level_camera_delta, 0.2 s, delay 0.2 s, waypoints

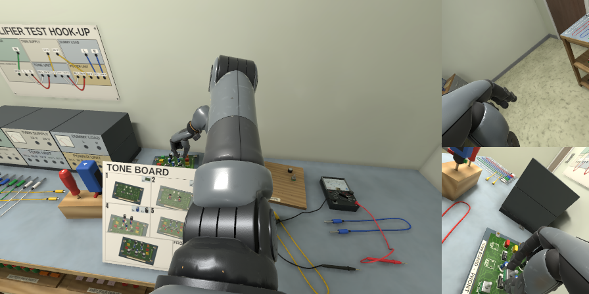R -177 523 676, -6 100 -2, -97 -5 22, 3, tips 16 32 124, 24 58 125, 6 45 64, -14 42 57. L -531 225 -267, 0 100 0, 99 0 -12, 96, tips 17 13 122, 29 -106 123, 6 -107 125, -18 -107 121. Base. Head -83 35. Camera 608, 0 58 81, 100 0 0

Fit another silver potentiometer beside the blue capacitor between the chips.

R462536481501503500497t504515496i499486495m500500500r500500500 L500500499 B500500500 E505500
